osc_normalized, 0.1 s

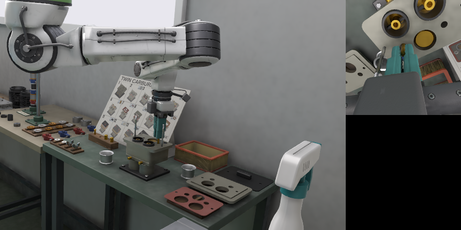R 766 -3 943, 0 0 -100, 34 94 0, 8. Base. Camera -104 -782 1306, 75 62 -24, 65 -75 8

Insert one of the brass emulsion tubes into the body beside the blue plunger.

[0.000, 0.000, -0.014, 0.000, 0.000, 0.000, 1.00, 0.000, 0.000, 0.000]
